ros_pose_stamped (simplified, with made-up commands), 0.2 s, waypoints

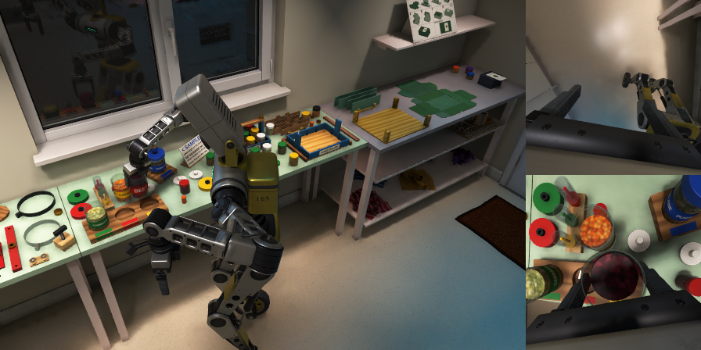R 482 -262 150, 25 -23 -94, -67 -75 0, 83. L 222 413 334, 0 0 -100, 0 -100 0, 110. Base. Camera -12 1185 1307, -4 -78 -62, -100 4 1
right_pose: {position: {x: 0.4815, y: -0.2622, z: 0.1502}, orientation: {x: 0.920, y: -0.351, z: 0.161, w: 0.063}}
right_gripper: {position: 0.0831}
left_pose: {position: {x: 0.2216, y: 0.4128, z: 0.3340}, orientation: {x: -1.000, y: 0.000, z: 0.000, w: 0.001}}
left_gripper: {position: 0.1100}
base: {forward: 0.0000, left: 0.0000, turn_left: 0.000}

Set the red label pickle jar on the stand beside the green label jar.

right_pose: {position: {x: 0.5093, y: -0.2165, z: 0.1496}, orientation: {x: 0.922, y: -0.345, z: 0.163, w: 0.061}}
right_gripper: {position: 0.0730}
left_pose: {position: {x: 0.2214, y: 0.4130, z: 0.3347}, orientation: {x: -1.000, y: 0.000, z: 0.000, w: 0.001}}
base: {forward: 0.0000, left: -0.0001, turn_left: 0.000}
